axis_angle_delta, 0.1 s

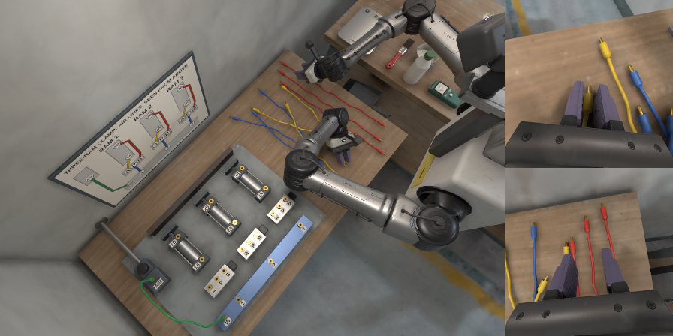R 613 -180 97, 68 -8 -73, -12 -99 0, 35. L 290 32 22, -64 47 -60, 60 80 0, 19. Base. Camera 373 565 1170, 17 -26 -95, -84 -54 0

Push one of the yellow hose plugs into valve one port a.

right position: 0.0 0.0 0.0
left position: 0.0 0.0 -0.3; rotation: -0.92 -0.40 0.05 0.4; gripper: 0.0
base: 0.0 0.0 0.0
